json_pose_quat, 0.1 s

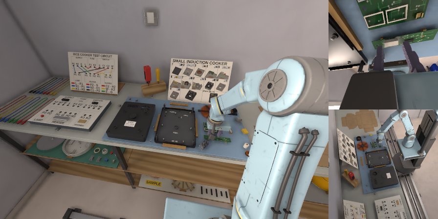R 474 24 53, 0 -1 -100, 0 -100 1, 39. Base. Camera 23 198 597, 74 12 -67, 16 -99 0
{"arm": {"position": [0.474, 0.024, 0.053], "rotation": [0.004, 1.000, 0.001, -0.001], "gripper": 0.039}, "base": [0.000, 0.000, 0.000]}

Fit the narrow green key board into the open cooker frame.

{"arm": {"position": [0.474, 0.022, 0.040]}}
